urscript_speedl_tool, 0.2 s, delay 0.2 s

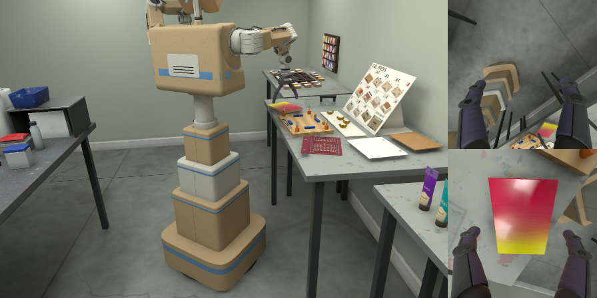R 334 521 1885, 0 100 0, -91 0 -42, 126, tips 0 -81 142, 0 80 143. L -249 281 2179, 0 100 0, 68 0 74, 126, tips 0 75 146, 0 -74 147. Base. Camera 1412, -2 40 92, 100 6 0

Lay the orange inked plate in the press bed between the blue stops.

speedl(in_tool([-0.003, 0.002, 0.086, -0.01, -0.02, -0.02]), a=5) # right
rq_move(0) # right
set_thumb([0.000, 0.000, 0.000]) # right
set_index([0.000, 0.000, 0.000]) # right
speedl(in_tool([0.000, 0.000, 0.000, 0.00, 0.00, 0.00]), a=5) # left
rq_move(0) # left
set_thumb([0.000, 0.000, 0.000]) # left
set_index([0.000, 0.000, 0.000]) # left
set_base([0.000, 0.000, 0.00])
